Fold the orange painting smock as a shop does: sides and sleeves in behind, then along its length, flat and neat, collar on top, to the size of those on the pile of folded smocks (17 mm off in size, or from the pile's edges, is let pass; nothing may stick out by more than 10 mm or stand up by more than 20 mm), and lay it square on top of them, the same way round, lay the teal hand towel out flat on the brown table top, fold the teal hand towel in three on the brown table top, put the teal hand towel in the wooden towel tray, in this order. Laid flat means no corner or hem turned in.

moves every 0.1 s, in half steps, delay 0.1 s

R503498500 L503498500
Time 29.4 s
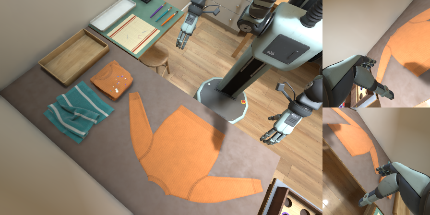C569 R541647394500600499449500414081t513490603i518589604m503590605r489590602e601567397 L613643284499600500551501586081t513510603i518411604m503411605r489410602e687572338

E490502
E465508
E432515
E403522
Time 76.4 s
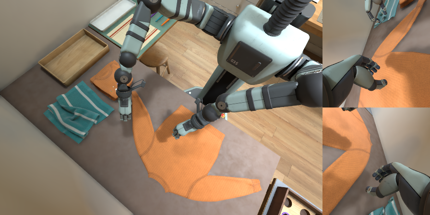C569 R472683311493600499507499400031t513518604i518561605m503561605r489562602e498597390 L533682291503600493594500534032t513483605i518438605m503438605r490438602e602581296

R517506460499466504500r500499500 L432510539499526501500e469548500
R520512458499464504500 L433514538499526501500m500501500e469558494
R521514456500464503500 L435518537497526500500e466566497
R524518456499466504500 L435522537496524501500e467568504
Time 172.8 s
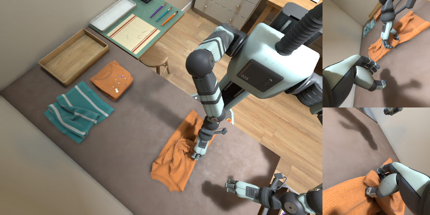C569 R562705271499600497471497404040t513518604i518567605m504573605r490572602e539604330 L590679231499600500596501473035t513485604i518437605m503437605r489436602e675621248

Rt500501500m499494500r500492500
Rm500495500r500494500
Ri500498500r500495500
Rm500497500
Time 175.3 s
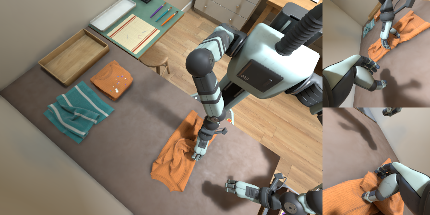C569 R561704271499600497471497404065t513501605i518578605m503578605r490579602e539604330 L590679231499600500596501473035t513485604i518437605m503437605r489436602e675621248

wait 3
R503496506t500501500r500498500
R506494506t500509500i500496500m500497500r500494500
R506492506t501517500i500491500m500495500
R506492506t501522499i500488500m500493500r500495500
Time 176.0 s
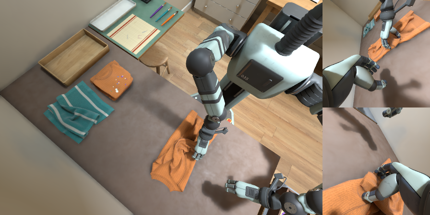C569 R562704271499600497471497404060t513504605i518577605m503577605r490576602e540603330 L590679231499600500596501473035t513485604i518437605m503437605r489436602e675621248

Rt500496500i500500499m500498500r500501500
R501498504i500504500
Rt499487500m500502500
hold
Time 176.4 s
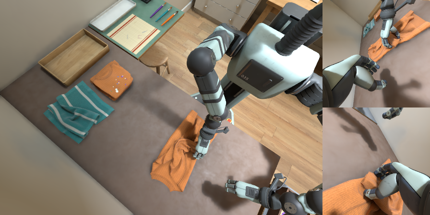C569 R563703272499600497471497404056t513506605i518574605m503574605r490575602e540602330 L590679231499600500596501473035t513485604i518437605m503437605r489436602e675621248

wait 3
Rt500502500i500498500m500497500r500498500
Rt500504500m500499500r500494500
Rt500501500i500500499r500500499
Rt500501500i500499500m500499500r500498500
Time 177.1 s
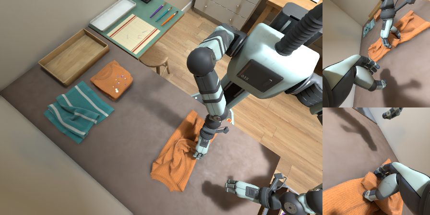C569 R563703272499600497471497404054t513506605i518573605m503573605r490572602e540602330 L590679231499600500596501473035t513485604i518437605m503437605r489436602e675621248

Rt500507500i500496500m500497500r500497500
Rt500502500i500497500m500498500r500497500
Rt500503500i500497500
Rt500499500m500498500
Rt500502500i500497500m500497500r500497500
Rt500501500i500499500m500499500
Rt500508499i500496500m500499500r500495500
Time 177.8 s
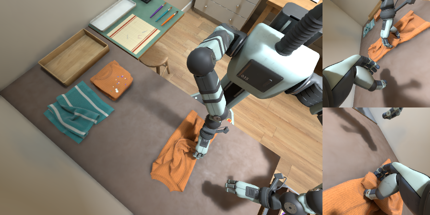C569 R563703272499600497471497404047t513510605i518569605m503570605r490569602e540602330 L590679231499600500596501473035t513485604i518437605m503437605r489436602e675621248

Rt500501500i500498500m500498500r500499500
Rt500505500i500496500r500498500
Rt501511498i500492499m500495499r500495500
Rt501518496i500489498m500493499
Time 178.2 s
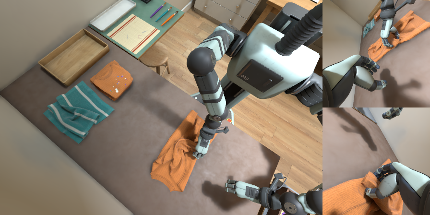C569 R563703272499600497471497404039t513515604i518565605m503568605r490566602e540602330 L590679231499600500596501473035t513485604i518437605m503437605r489436602e675621248

Rt501517496i500490498m500493499r500495500
Rt501513497i500492499m500493499r500495500
Rt500505500m500495500r500494500
Rt500504500i500495500m500495500r500494500
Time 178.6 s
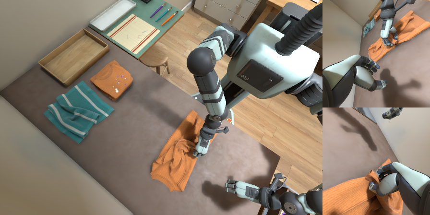C569 R563703272499600497471497404011t514533601i518554603m504559604r490559602e540602330 L590679231499600500596501473035t513485604i518437605m503437605r489436602e675621248

Rt500500501i500497500r500495500
Rt500504499i500496500m500496500r500496500
Rt500501500m500497500r500496500
Rt500506498i500495499m500496500r500496500
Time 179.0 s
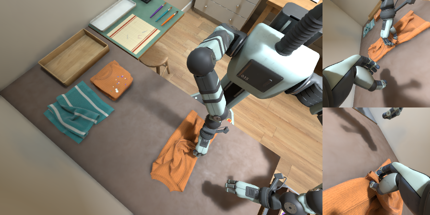C569 R563703272499600497471497404006t514534601i518551604m504555604r490553602e540602330 L590679231499600500596501473035t513485604i518437605m503437605r489436602e675621248

Rt500507498i499494498m500496499
Rt501509497i499493498m500496499r500497500
Rt501510497i499492498m500496499
Rt501510496m500496499r500498500
Rt501510496i500491497r500498500
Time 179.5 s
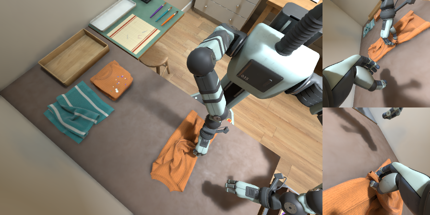C569 R563703272499600497471497404002t514536602i517550605m503551604r490549602e540602330 L590679231499600500596501473035t513485604i518437605m503437605r489436602e675621248

Rt501511495i500490496m500496499r500497500
hold
Ri500490497
Rm500496499
hold
Rt501512495i500489496m500496499r500498499
Rt501513495m501495498
Ri499489496
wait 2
R500496503500498500500
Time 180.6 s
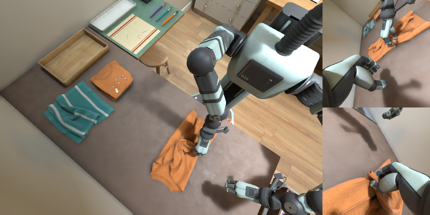C569 R563703272499600497471497404002t514535603i517549605m504549604r490545602e540602330 L590679231499600500596501473035t513485604i518437605m503437605r489436602e675621248

R500492506500496500500r500499500
R500486508500494500500
R500482508500492500500
R500480508499490499500r500499500
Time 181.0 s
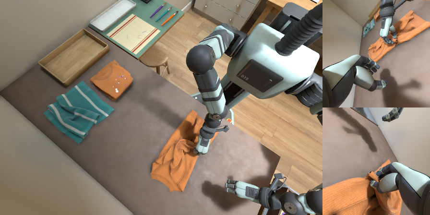C569 R563700273499600497475497403001t514535603i517550605m504549604r490545602e539600332 L590679231499600500596501473035t513485604i518437605m503437605r489436602e675621248

R500480508499490499500
R499484507500492500500
R499490504500494500500
hold
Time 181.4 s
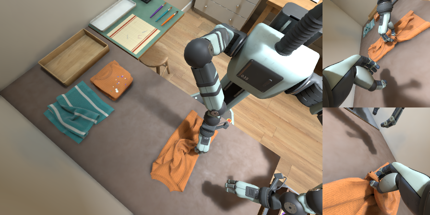C569 R563697274499600496481496402001t514535603i517550605m504549604r490544602e537598335 L590679231499600500596501473035t513485604i518437605m503437605r489436602e675621248

R500498503
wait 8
R501502501500502500500
R500506500500504500500
R500510497500506500500
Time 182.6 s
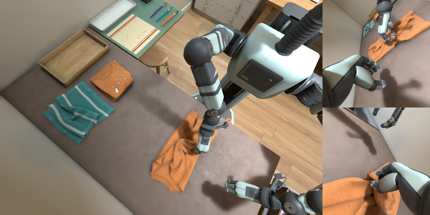C569 R563697274499600497481497402001t514535603i517550605m504549604r490544602e537598335 L590679231499600500596501473035t513485604i518437605m503437605r489436602e675621248

R500514497500510500500
R500516497499510501500
R501516496499510501500
R500512497500508500500
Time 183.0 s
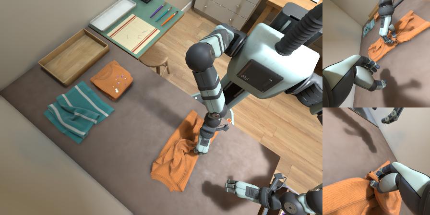C569 R563701272499600496475496403001t514535603i517550605m504549604r490544602e540601331 L590679231499600500596501473035t513485604i518437605m503437605r489436602e675621248

R500508500500504500500
hold
hold
hold
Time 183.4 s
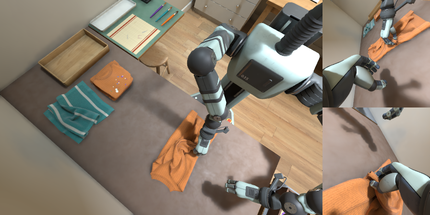C569 R563703272499600497472496404001t514535603i517550605m504549604r490544602e540602330 L590679231499600500596501473035t513485604i518437605m503437605r489436602e675621248

hold
Rt501512495i500489496
Rt500505499i500493498m499498500r500502500
Rt499494502i500501500m499503501r500508500
Rt499490502i500504500m500504501r500508500
R500498503t499490501m500504500r500507500
hold
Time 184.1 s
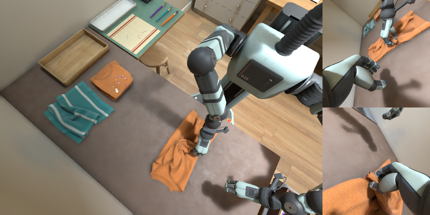C569 R563703272499600497472496404012t513528604i518552605m503552605r490552602e540602330 L590679231499600500596501473035t513485604i518437605m503437605r489436602e675621248

Rt500498500
hold
Rt500497500i500503500m500503500r500503500
Rr500504500
Ri500503500m500503500
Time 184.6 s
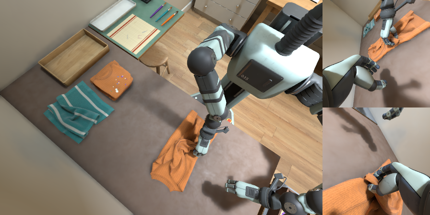C569 R563703272499600497472496404018t513524604i518554605m503555605r490555602e540602330 L590679231499600500596501473035t513485604i518437605m503437605r489436602e675621248

R500498503
Rt500497500i500503500m500503500r500503500
Rt500496500i500504500m500504500r500504500
hold
hold
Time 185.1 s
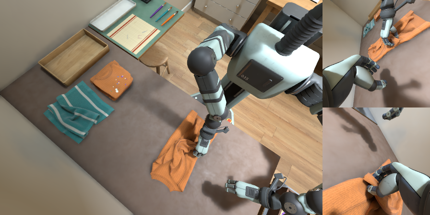C569 R563703272499600497472496404025t513521604i518558605m503558605r490559602e540602330 L590679231499600500596501473035t513485604i518437605m503437605r489436602e675621248

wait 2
Rt500497500i500503500m500503500r500503500
R500496503t500496500i500504500m500504500
Rr500503500
hold
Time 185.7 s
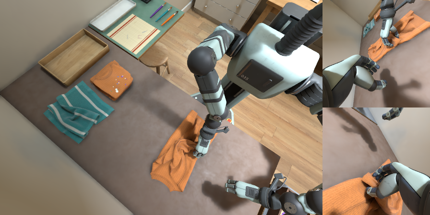C569 R563702272499600497472496404035t512516604i518563605m503563605r489564602e540602330 L590679231499600500596501473035t513485604i518437605m503437605r489436602e675621248

hold
hold
Rt500497500i500503500m500503500r500503500
Rt500496500i500504500m500504500r500504500
Rm500503500
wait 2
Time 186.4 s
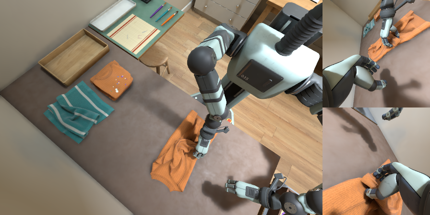C569 R563702272499600497472496404044t512511604i518568605m503568605r489568602e540601330 L590679231499600500596501473035t513485604i518437605m503437605r489436602e675621248

hold
Rt500497500i500503500m500503500r500503500
Rt500496500i500504500m500504500r500504500
hold
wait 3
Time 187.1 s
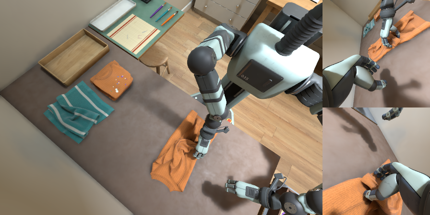C569 R563702272499600497472496404052t512507604i518571605m503571605r489572602e540601330 L590679231499600500596501473035t513485604i518437605m503437605r489436602e675621248

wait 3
R499496501
hold
R501498501
hold
hold
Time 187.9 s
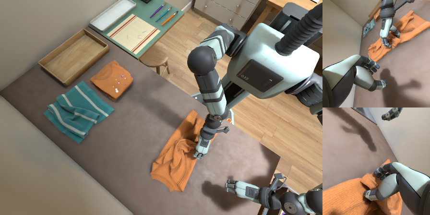C569 R563702272499600497472496404052t512507604i518571605m503571605r489572602e541601330 L590679231499600500596501473035t513485604i518437605m503437605r489436602e675621248

hold
R500496503 L493500501
R499492504 L484502501
R499486504 L475504500
R500482503 L465506498t500499500i500501500m500501500r500501500
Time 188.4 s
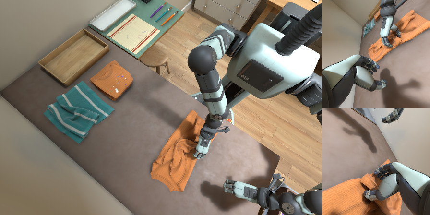C569 R563700272499600497472496404052t512507604i518571605m503571605r489572602e541600331 L587680231499600500596501473035t513485604i518437605m503437605r489436602e671621247

R500476503 L453508498t500495500i500502500
R499472501 L443510497t500498500i500501500
R500474503 L439512496500502500500t500497500i500501500m500501500r500502500
R501476504t501503500i500498500m500498500r500498500 L436514496t500492498i500505499m500503499r500503500
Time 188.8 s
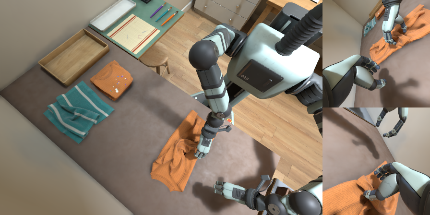C569 R563696272499600497472496404052t512507604i518571605m503571605r489572602e541597332 L577682230499600500596501473031t513482604i518438605m503437605r489437602e663621247

R503480506500498500500m500499500r500497500 L435514497499502499500t500499500i500502500m500503500
R506486511500492500500t501509500i500495500m500498500r500494500 L436514498499502499500t500496500i500502500m500501500r500503500
R510490521500484500500t500503500i500498500m500498500r500498500 L442514498500502500500t500502501i500499501r500501500
R515492530503476500500t500504500i500495500m500495500r500496500 L448514498500504500500r500502500
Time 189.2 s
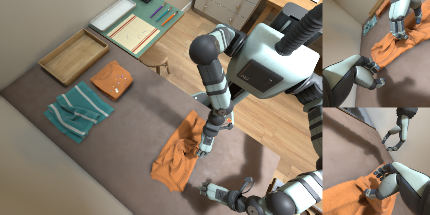C569 R564692273499600497476496403044t513512604i518568605m503570605r489568602e541594335 L563685229500600500596500471025t513478604i518441605m503440605r489440602e646622250

R520494534503474500500t500503500i500495500m500495500r500495500 L458514500499504501500t500495499i500503500m500502500
R520496534501472499500t500504500i500495500m500495500 L466510500499504501500t499500500i500502500m500501500
R521496533501472499500t500504500i500495500m500495500r500495500e470506524 L475508500t499500500m500499500r500501500
R520498534501472499500t500504500i500495500m500495500r500495500 L477506503500502500500t500496499i500503499m500501500r500501500
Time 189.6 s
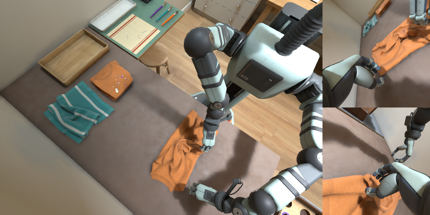C569 R568691280499600498496498400035t513516604i518563605m503564605r489563602e537592340 L554688228500600500595500468023t513477604i518442605m503441605r489442602e633624254

R521498535501472499500m500495500 L483508503500504500500t500501500i500501500
R521498533501474501500t500503500m500499500r500496500 L486506503500504500500t501500500m501500500r500501500
R520498531501474501500t500510498i500494499m500497499 L489506503t501496500i500503500m500501500
R518498530501474499500t500501500i500497500m500497500r500498500 L492504503500502500500t500501500i500501500r500501500e465516524
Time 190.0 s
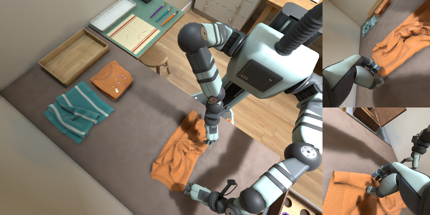C569 R573691288499600499519499402025t513521604i518558605m503560605r489558602e531593345 L549690228500600500594500466021t513476604i518444605m504441605r489443602e623626260

R514498525501480499500t499500500i500499500m500499500 L496502504t500501500m499500500
R513500521501484499500t500503500i500498500m500498500r500499500 L497502506500502500500m500503500
R511500514501488499500t500499500i500499500m500499500
R508500509501492501500t500502500 L503500503500502500500
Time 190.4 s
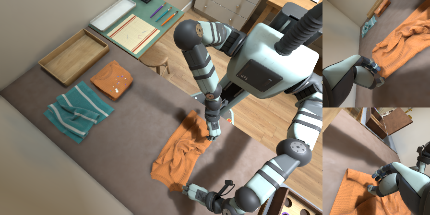C569 R575691292500600500531499405021t513524604i518555605m503558605r489557602e529593348 L548691228500600500593500464021t513477604i518444605m503442605r489444602e620627262

R504498504t501508498i500495499m500497499
R503498503500500500500t500499500i500500501m500500501
Rt500505499i500497499m500498500
Rt499496501i500503500m500500501
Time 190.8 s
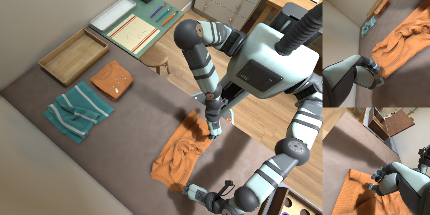C569 R576691293500600500533500406015t513527603i518552605m503556605r490556602e529593348 L548691228500600500593500464020t513477604i518444605m503444605r489444602e619628263

hold
Ri500503501
Rt500498501 L506500506
hold
L507498504
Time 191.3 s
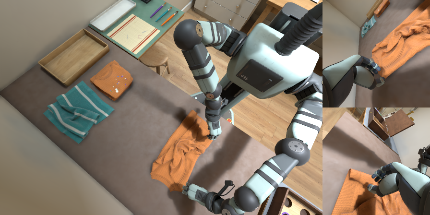C569 R576691293500600500533500406019t512524604i518555605m503556606r490556602e529593348 L548691228500600500593500464020t513477604i518444605m503444605r489444602e620628263

hold
hold
hold
R503504500 L499502507499496501500
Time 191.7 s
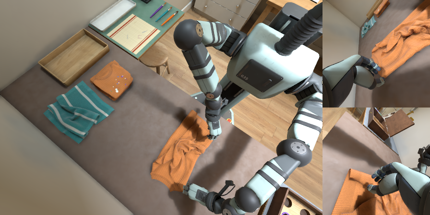C569 R576691293500600500533500406020t512523605i518555606m503556606r490556602e529593348 L548691228500600500593500464020t513477604i518444605m503444605r489444602e620627262

R507508499r500499500 L496506510499490501500
R511514497497500500500 L491514511500484503500
R514518497m500499500 L487518513500480503500
R516522499499498499500 L484520516500476503500
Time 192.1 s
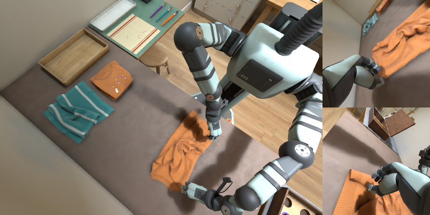C569 R577693292500600499533499406020t512523605i518555606m503556606r490556602e529596345 L546694229499600500596501472020t513477604i518444605m503444605r489444602e624629259

R516522499499498499500t500501500i500499500 L483520517500474503500
R516522499497500500500 L483520517500474503500
R513520499496500499500 L483518517500476503500
R510516499 L489512511500482503500
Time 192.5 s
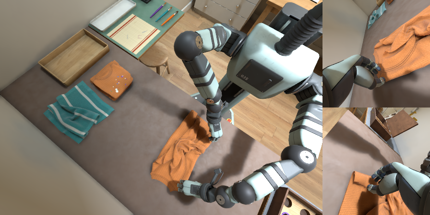C569 R581698291501600498533497406018t513524605i518555606m503555606r490556602e530600341 L542699232497600500600503492020t513477604i518444605m503444605r489444602e628633257

R506510500 L491508508500488503500
R504504501 L497504506
hold
hold
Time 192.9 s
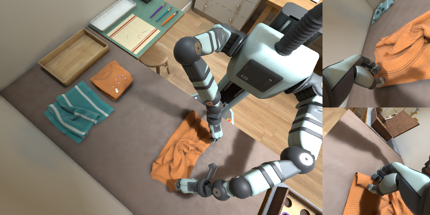C569 R582700291501600497534497406018t513524605i518555606m503555606r490556602e530602340 L540700234496600500600504499020t513477604i518444605m503444605r489444602e628635257

hold
hold
hold
L501498501
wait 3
R501502501 L500502503
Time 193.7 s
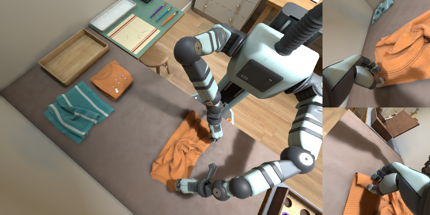C569 R582700291501600497534497406018t513524605i518555606m503555606r490556602e530602340 L540700233496600500600504499020t513477604i518444605m503444605r489444602e628635257

R501506501 L500506503
R501512501 L500512503
R501516501 L500514503
R503516503 L503516503499500499500
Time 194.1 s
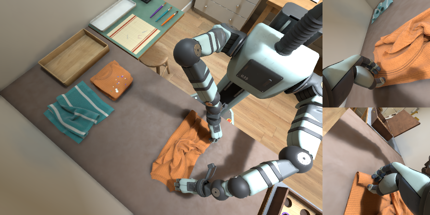C569 R582702291501600497533497406018t513524605i518555606m503555606r490556602e530603339 L540703234496600500600504499020t513477604i518444605m503444605r489444602e628636257

R501516501 L501516501
R500512503 L500512503
R500508503 L501508504
Rm500501500
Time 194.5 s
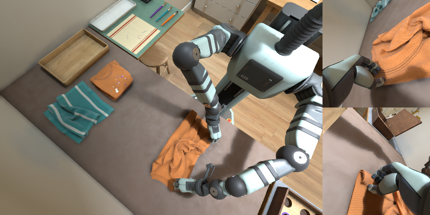C569 R582705291501600496533496406018t513524605i518554605m503554605r490556602e529606338 L540706234497600499600503499020t513477604i518444605m503444605r489444602e626638258

R500506503 Lt500501501
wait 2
Ri500501500
L501502501
Rt500499499m500502501 L501504501
hold
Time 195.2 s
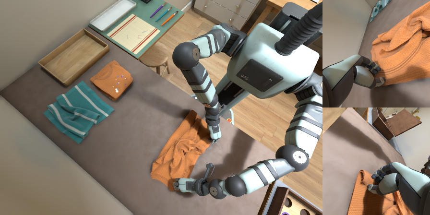C569 R582705291501600496533496406018t513524605i518554605m503554605r490556602e529606338 L540706234497600499600503499020t513477605i518444605m503444605r489444602e626638258

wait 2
Rm500501501r500499500
Rt501506499i500497499m500499500r500495500 Lt500502500
R500506506t501512497i500493498m500497499r500494500 L500502500
Rt501515496i500492498m500496499 L497502500500502500500
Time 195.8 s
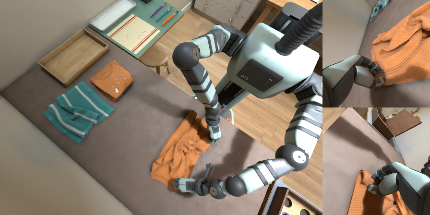C569 R582705291501600496533496406012t513528603i518552604m503553604r490552602e529606338 L540706233497600499600503499020t513477604i518444605m503444605r489444602e626638259

R499506507500498500500t501510497 L492504500500504500500
R500504508t500503499i500497499r500498500 L490504499500504500500
R499504510501498501500t500499501i500499500r500498500 L487504499501506499500
R499504510501496501500t500497502i500500501m500501501 L486506497501506501500
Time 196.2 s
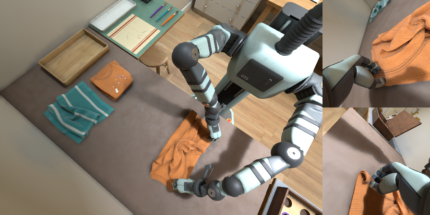C569 R582705291502600496534495406003t513534601i518549603m503550604r490549602e529607338 L538706233497600500600503496021t513478605i518445605m503444605r489444602e622638261

R499504510t500496502i500501501 L486510497501504501500t500499500
R499504510503496500500t500496501r500498500 L487508496500506500500
R497504508t500497501m500500501 L484506496
R497504506500496500500 L487506499500506500500
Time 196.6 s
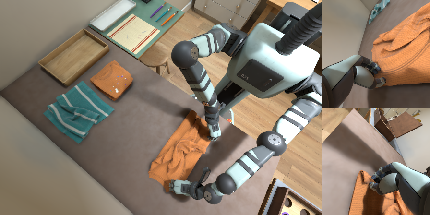C569 R582705293502600496537496407007t513530603i518550604m503550604r490547602e528607339 L533706231497600500600503492021t513478605i518445605m503445605r489444602e610641273

R500504506t500498501i500501501 L494506500500506500500t499498500m500499501
R500506506 L499506501
Rr500499500 L501508504i500499501
Lt498498500
